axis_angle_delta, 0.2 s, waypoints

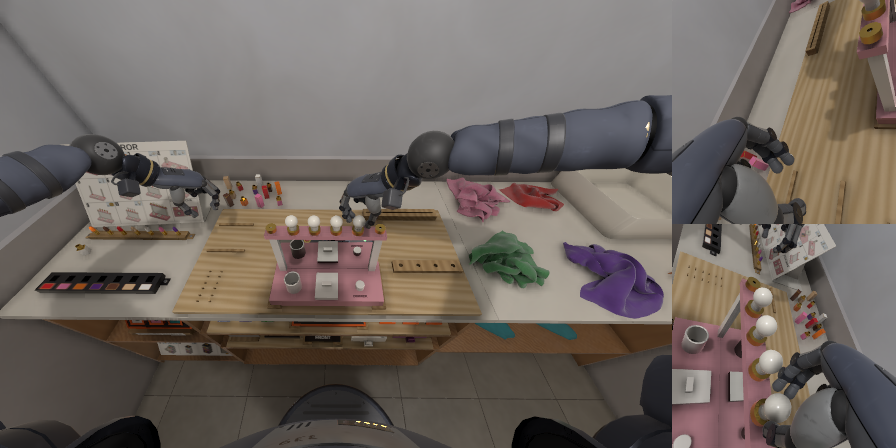R 491 -54 1068, 0 0 -100, 53 85 0, 31, tips 15 23 125, 24 69 125, 6 69 126, -10 41 63, -22 39 57. L 563 357 1034, 1 0 -100, -64 77 0, 35, tips 16 -22 124, 23 -72 125, 6 -72 125, -10 -40 66, -21 -39 59. Base. Head 0 48. Camera 128 1 1455, 67 0 -74, 0 -100 0

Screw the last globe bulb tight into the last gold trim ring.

right position: 0.1 -0.1 -0.1; rotation: 0.00 0.00 1.00 17.5; gripper: 3.0; thumb: 0.0 0.1 0.0; index: 0.0 0.0 0.0; middle: 0.0 0.0 0.0; ring: 0.0 0.0 0.3; little: 0.1 -0.1 0.3
left position: 0.0 0.0 0.0; gripper: 3.5; thumb: 0.0 0.0 0.0; index: 0.0 0.0 0.0; middle: 0.0 0.1 0.0; ring: 0.0 0.0 -0.1; little: 0.0 0.0 0.0
